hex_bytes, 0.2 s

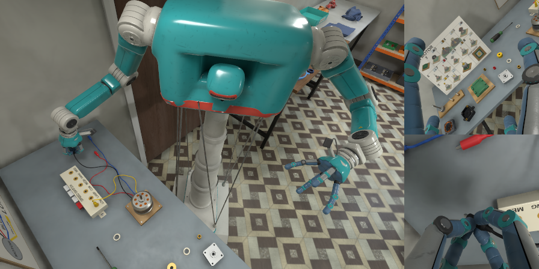R -509 808 562, -22 98 1, -29 -5 -96, 2, tips 0 -3 120, 13 0 121, 0 13 121, -6 0 123. L 339 519 273, -80 37 -48, -56 -15 82, 126, tips 0 73 123, 73 0 123, 0 -73 123, -73 0 123. Base. Camera 896, 6 76 65, 100 -8 0

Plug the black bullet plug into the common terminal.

91B8D679D6FB8DE92FFFF800800800800800800800800800800800800800800800800800800000800800800800800800800800800800800800800800800
